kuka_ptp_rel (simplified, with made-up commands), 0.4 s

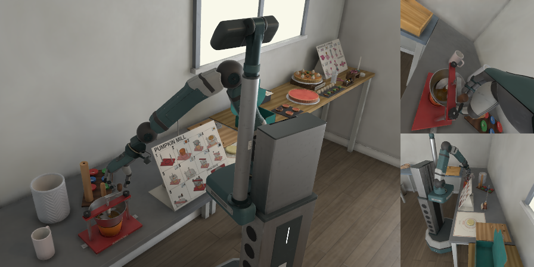R joints -70 17 114 12 0, 228 517 187, 0 0 -100, 34 94 0, 27, tips 15 26 124, 24 68 126, 7 68 125. Torso joints 569. Base. Camera -878 866 1039, 74 -47 -48, -53 -85 2

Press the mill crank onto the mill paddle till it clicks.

GRIP(12.6)
SET_thumb({thumb_x 0.0, thumb_y 2.6, thumb_z 0.1})
SET_index({index_x 0.0, index_y -6.8, index_z -0.6})
SET_middle({middle_x 0.0, middle_y -3.6, middle_z 0.0})
